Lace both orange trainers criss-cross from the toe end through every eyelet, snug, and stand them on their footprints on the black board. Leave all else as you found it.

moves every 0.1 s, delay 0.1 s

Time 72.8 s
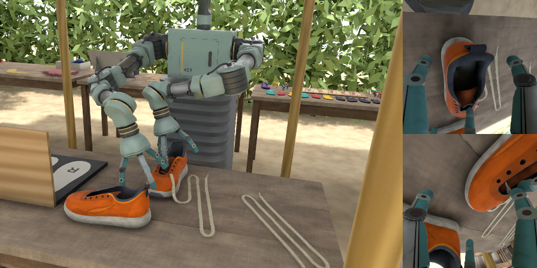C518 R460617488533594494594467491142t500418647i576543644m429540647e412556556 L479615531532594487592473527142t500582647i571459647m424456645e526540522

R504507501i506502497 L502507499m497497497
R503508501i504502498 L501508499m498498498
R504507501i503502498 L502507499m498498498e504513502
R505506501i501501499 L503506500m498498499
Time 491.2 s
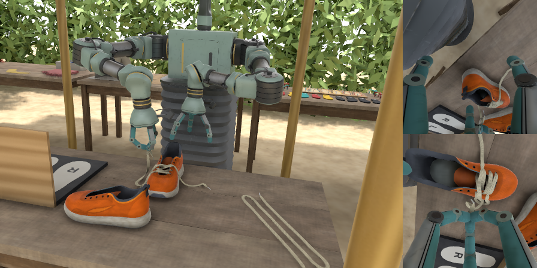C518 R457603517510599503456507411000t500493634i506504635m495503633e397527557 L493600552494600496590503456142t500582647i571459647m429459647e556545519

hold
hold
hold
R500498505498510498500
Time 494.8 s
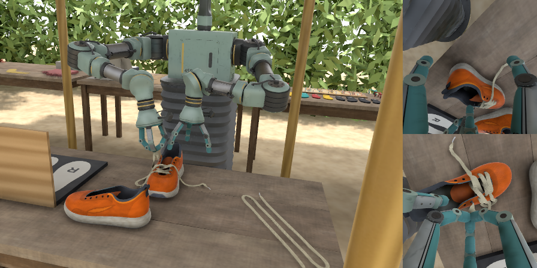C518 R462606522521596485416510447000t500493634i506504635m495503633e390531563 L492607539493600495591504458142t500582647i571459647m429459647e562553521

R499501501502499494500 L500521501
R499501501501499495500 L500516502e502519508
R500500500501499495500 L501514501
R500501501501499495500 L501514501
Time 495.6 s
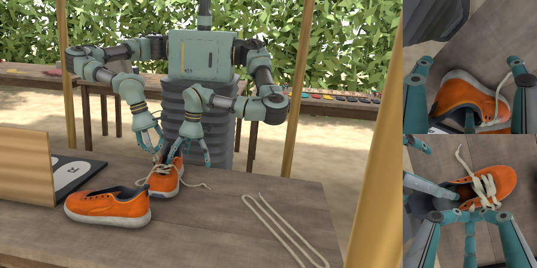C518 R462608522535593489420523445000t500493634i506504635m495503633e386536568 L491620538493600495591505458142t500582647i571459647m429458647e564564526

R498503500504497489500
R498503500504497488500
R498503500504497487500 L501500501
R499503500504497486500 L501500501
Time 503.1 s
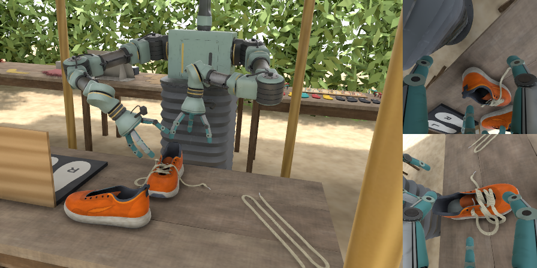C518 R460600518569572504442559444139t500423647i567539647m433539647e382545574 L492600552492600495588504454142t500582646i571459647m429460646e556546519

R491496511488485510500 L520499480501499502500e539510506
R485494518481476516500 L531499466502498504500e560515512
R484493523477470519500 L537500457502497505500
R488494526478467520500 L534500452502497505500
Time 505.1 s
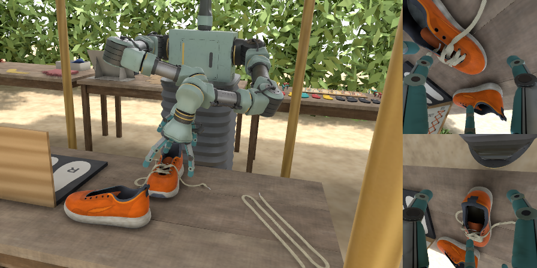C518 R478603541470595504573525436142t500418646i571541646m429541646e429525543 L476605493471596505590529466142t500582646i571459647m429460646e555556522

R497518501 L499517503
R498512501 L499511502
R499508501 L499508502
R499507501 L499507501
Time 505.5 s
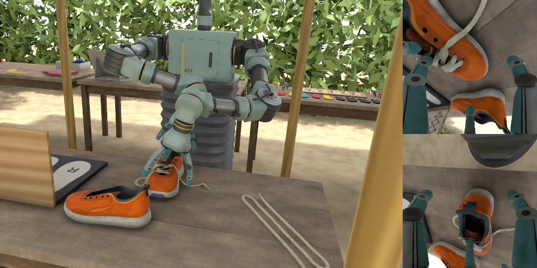C518 R477610541470595504573525436142t500418646i571541646m429541646e429531544 L475612494471595505590529467142t500582646i571459647m429460646e555561524

R499507501 L499507501
R499508501 L499507502
R498508502 L498507502
R498507502e496512502 L498507502
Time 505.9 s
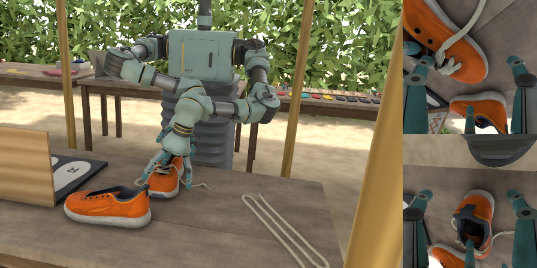C518 R477613540470595504573525436142t500418646i571541646m429541646e429533544 L475615494471596504590529467142t500582646i571459647m429460646e554563525

R497507502 L497507501
R497507501 L498507501
R497507501 L497506502
R498505501 L498505502
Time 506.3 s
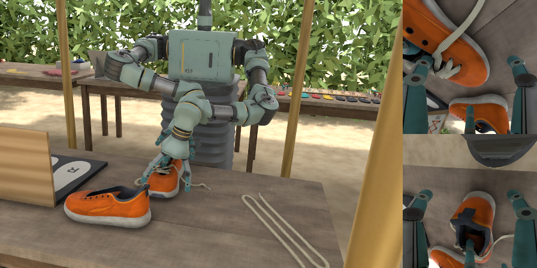C518 R476616541470595504573525436142t500418646i571541646m429541646e428536544 L474618494471596505590529467142t500582646i571459647m429460646e553564525

R499503501
hold
Rm499501500
hold
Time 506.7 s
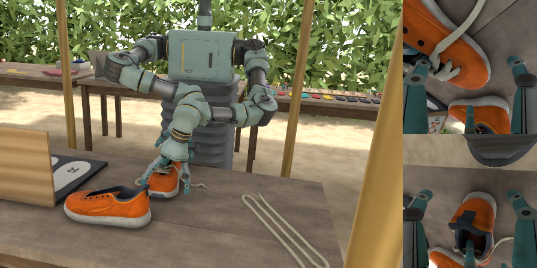C518 R476618541470595504573525436142t500418646i571541646m429541646e427538545 L474619494471595504590529467142t500582646i571459647m429460646e553565526

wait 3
R499499501
R498499501
hold
R499499501
hold
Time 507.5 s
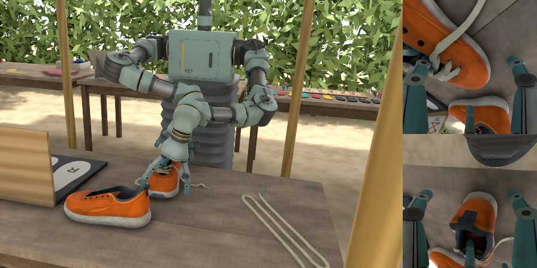C518 R475618541470595504573525436142t500418646i571541646m429541646e427538545 L474619494471595504590529467142t500582646i571459647m429460646e553565526

Rm500499500
hold
R499499499m501499501 L500499502
R499499498 L500499503
R498499496
R498499496 L500498504
R498499495 L500498505
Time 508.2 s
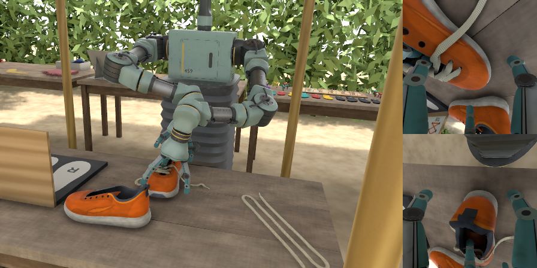C518 R475618540470595504573525436142t500418646i571541646m430540647e427538545 L474619494471595504590529467142t500582646i571459647m429460646e553565526

R499499496m499500499 L500498506
R499499497 L500499505
Rm497502498 Li502500499
R500497500500500499500 L501497503500501499500i504499498
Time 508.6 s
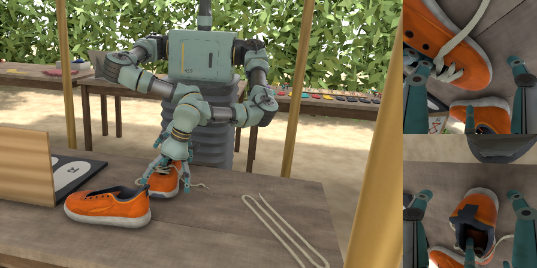C518 R475618538470595504573525436142t500418646i571541646m433538648e427538545 L474619496471596504590529467142t500582646i568460648m429460646e553566526

R501495501500500498500m494504497 L501495502500501498500
R502494501499500496500 L502493502500500496500i506499497
R502495501499500496500m493504497 L503494502499500496500i507499497
R503496500499500495500m493505497 L503494502499500495500i508499497
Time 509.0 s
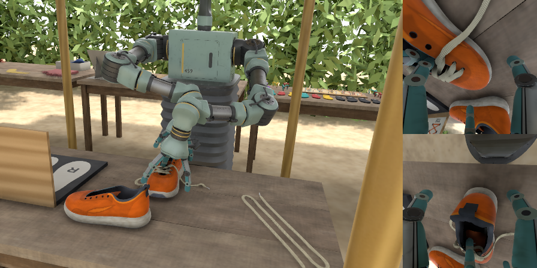C518 R475617538473596504573523436142t500418646i571541646m432539648e426538545 L474618496473596504591527467142t500582647i567460648m429460646e553564525

R503496500499499495500 L503494502499501495500i509499497
R503496500499499495500m492505496 L504494503499501495500i510498496
R503496500499500495500m492506496 L504495503499501495500
R503495500499500494500 L503494503499501494500i511498496
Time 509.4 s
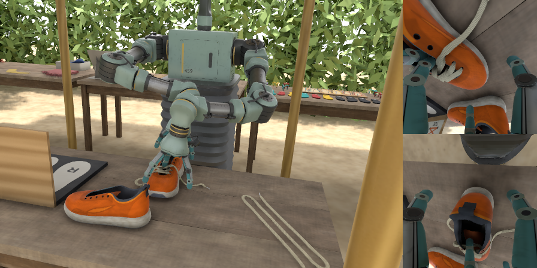C518 R476616538478598502575518436142t500418646i571541646m431539648e423538546 L476617496478598503592521467142t500582647i567460648m429460646e552562524

R503494500499500493500 L503493503499501493500i512498495
R502493500498500493500m491506495 L502492503499501493500i513497495
R502492500498500493500m491506495 L502491504499501493500i513497495
R502490500498500495500m490506494 L502489503500500495500e491494498
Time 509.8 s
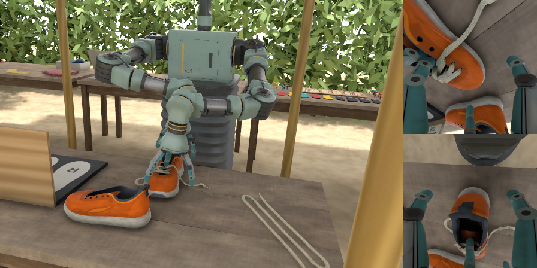C518 R477614538486599501576512436142t500418646i571541646m432540648e419539547 L477615495486599501593514467142t500582647i568460648m429460646e550559523

R502488500499500496500m489507494 L502487504500501496500i513497494
R501486499m488507494 L501486504
R501485499 L501485504i513496494
R500485499m487507494e497494500 L500485504
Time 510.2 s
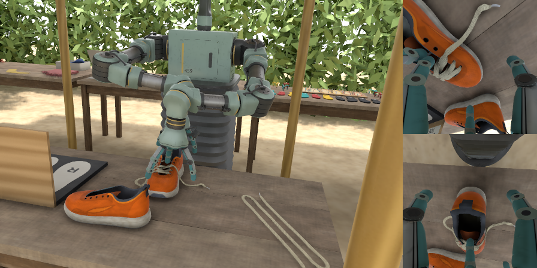C518 R478611539490599500576508436142t500418646i571541646m432540647e416538548 L478611495490600501594509467142t500582647i569460648m429460646e549556522

R501485499499500499500 L501485504501501499500i515496493
R502483499m487507493 L502482504i515495493
R504480499 L504480504i515495492
R505478500m487507492 L505478505i516495492
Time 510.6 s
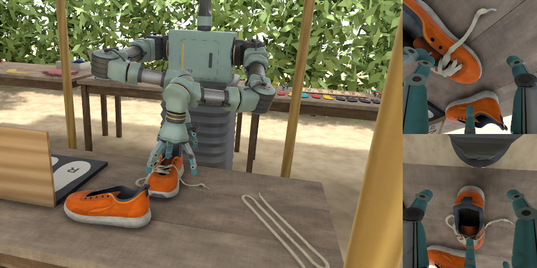C518 R479606539491600500576507436142t500418646i571541646m431540648e416535548 L478607496491600501594509467142t500582647i569460648m429460646e549553521

R506478500 L506479505
R504484500m486508492 L504484505
Rm485508492 Li516494491
L500496504i516494491
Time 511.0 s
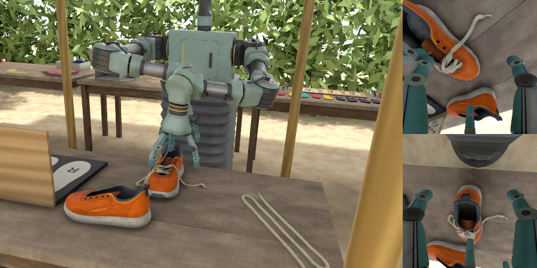C518 R480600539491600500576507436142t500418646i571541646m431540647e417529547 L480601496491600501594509467142t500582647i569460647m429460646e551549520

Li517494491
hold
R500498498m485508491 L500498504i518494491
hold
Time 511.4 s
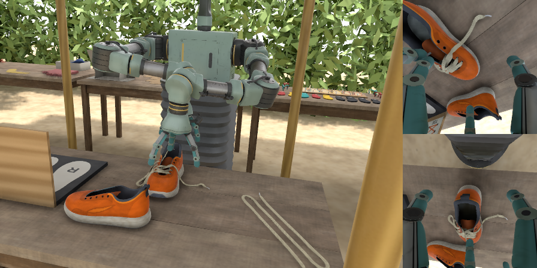C518 R480600540491600500576507436142t500418646i571541646m430540647e417529547 L480601496491600501594508467142t500582647i569459647m429460646e551548519

R502497499 L502497505i518495491
R507495501m485509491 L507495508i518495491
R513493504 L513493510
R517492505m484510491 L517491512
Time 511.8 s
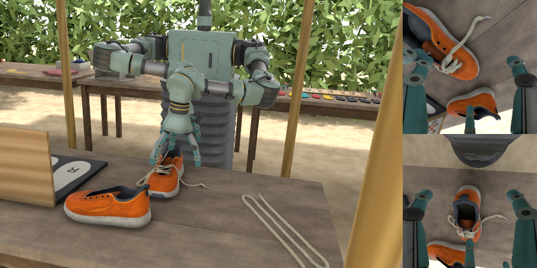C518 R482600540491600500576507436142t500418646i571541646m430540647e418528547 L481600496491600501594508467142t500582647i570459647m429460646e552548519

R519490505 L519490512i518495490
R519487504500499500500 L520487511501500500500i518495490
R518484502500498499500 L521484510501499499500i519494490
R518482502 L522482509
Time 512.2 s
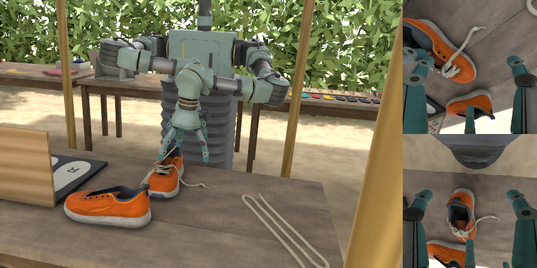C518 R488597542491600501577507436142t500418646i571541646m429541647e424525545 L488597498491600500594508468142t500582647i569460647m429460646e559546519

R518481501499498499500e515492497 L522481508501499499500
R519481501499497499500 L522481509501499499500i520494489
R519481501499497499500m484510490 L522481508501499499500
R518481501499497499500 L522481509501498499500i520494489
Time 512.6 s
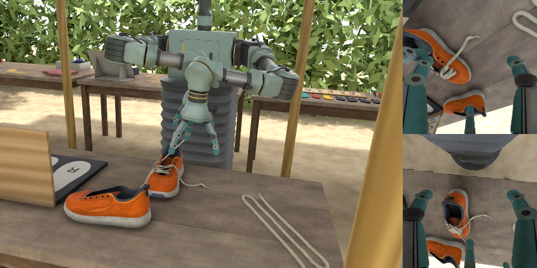C518 R495591543492600500579506438142t500418646i571541646m430540647e430522543 L496591499493600500595507470142t500582647i570459647m429460646e566541519

R520481502499497499500m484510490 L524481509501498499500
R524481502499497498500 L529481510501498499500
R528481503499496498500 L534481511501498498500
R531481503499496498500 L537480511501497498500e532487508
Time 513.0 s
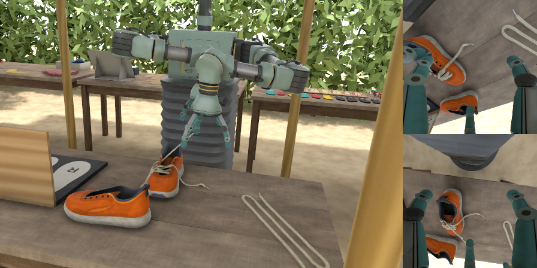C518 R502585544494600500581505441142t500418646i571541646m430541647e436517542 L505585500494600499596506474142t500582647i571459647m429460646e574536519

R532481503499495498500 L538480512501497498500i520493488
R532481503499495498500m483510489 L538480512501497498500
R532481503499495498500e528493501 L538480512502497498500
R532480503499496498500m482511489e526496501 L538480511501497498500
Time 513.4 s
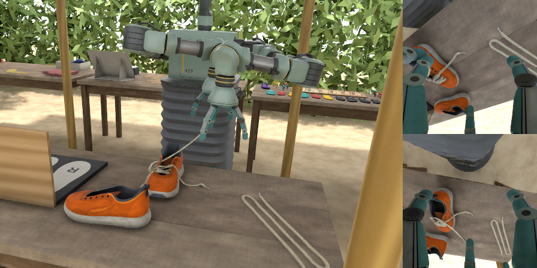C518 R513579546496600499584503446142t500418646i571541646m430540647e445513542 L518579502496600498598503479142t500582647i571459647m429460646e586531522

R530487503499496498500e525500501 L535487511501497498500
R524503502500496498500 L529503510501497498500
R518521501499496498500m482511489 L523521510502497498500
R514532500499496498500 L519532509502497499500
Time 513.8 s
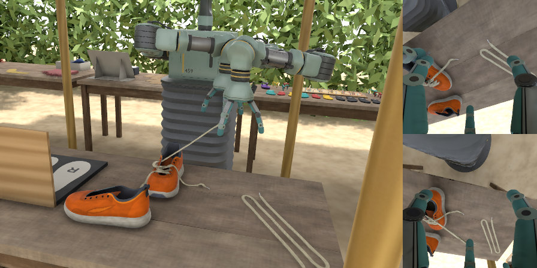C518 R523577548498600499586502450142t500418646i571541646m429540647e454511542 L530577504498600498599501484142t500582647i571459647m429460646e596527526

R511537499499497498500 L515537508502498499500
R507542498e506542499 L510542507e508518507
R504547498e503546500 L504547507e502537507
R501550498e502549502 L501550506i521492488
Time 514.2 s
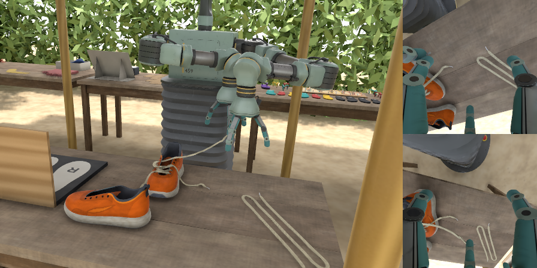C518 R527590548499600499588500453142t500418646i571541646m429541647e458522542 L535590505500600499599500487142t500582647i570460647m429460646e601534530

R500552498e502548504 L499552506
R500551497 L499551506i522492488
R500552497m484511489 L499551506
R500552497 L499551506
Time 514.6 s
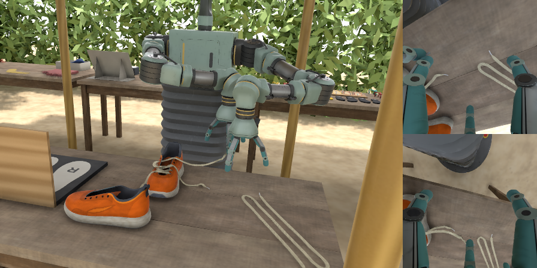C518 R528607548500600499588500453142t500418646i571541646m428541647e459537542 L536607505500600499599500487142t500582647i571459647m429460646e601547532

R500550497 L499550506
R499546497 L498546506
R499538500 L498538503i521493486
R497524506 L499523497
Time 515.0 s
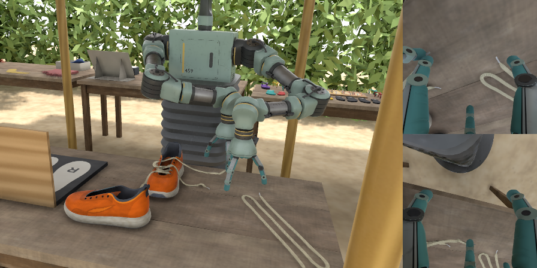C518 R528624548500600499588500453142t500418646i571541646m429541647e459550545 L537624505500600499599500487142t500582647i571459648m429460646e600557535

R496510512 L500510490
R496500517e497505501 L500500485
R496494517m489506493 L500494485i514495491
R497489513m495502497 L501488489i507497496
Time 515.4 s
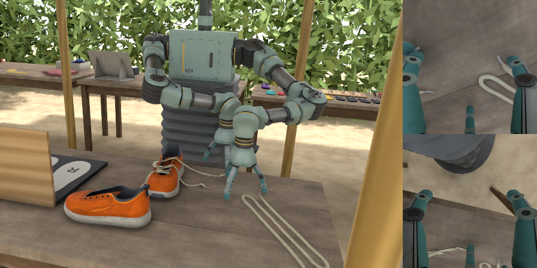C518 R527628552500600498588500453142t500418646i571541646m417549640e459555547 L537628501500600500599500487142t500582646i586454638m429460646e598561536

R498480508m504496503 L501479493i495501504
R499467504m512492508 L500466497i484505510
R500463503m513492508 L500462500i483506510
R500471502 L499471501i488505506
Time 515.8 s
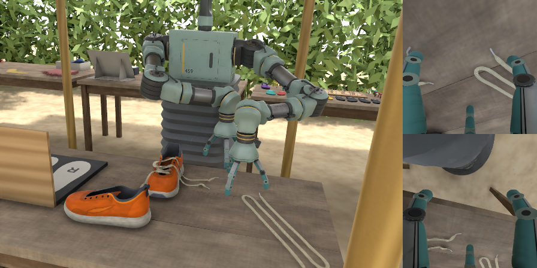C518 R527621554500600498588500452142t500418646i571541646m422545643e459551546 L537621498500600500599500486142t500582646i580455642m429460646e598557534

Li494503503
Rm503498501
L499498501
hold
